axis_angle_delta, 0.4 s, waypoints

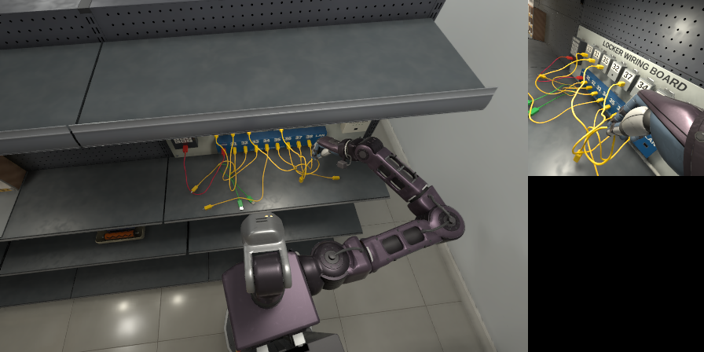R 436 -292 1242, 11 36 -93, 93 30 23, 0, tips 12 34 106, 16 41 105, 4 42 107, -11 38 102, -23 40 91. Base. Camera -13 17 2001, 48 -13 -87, -28 -96 -1

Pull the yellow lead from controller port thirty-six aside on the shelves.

position: 0.6 0.9 3.9; rotation: 0.49 -0.85 -0.20 5.2; thumb: 0.3 2.2 -0.8; index: 0.0 -1.0 -0.4; middle: -0.1 -0.9 -0.5; ring: 0.0 0.1 0.0; little: 0.0 0.0 0.0
base: 0.0 0.0 0.0
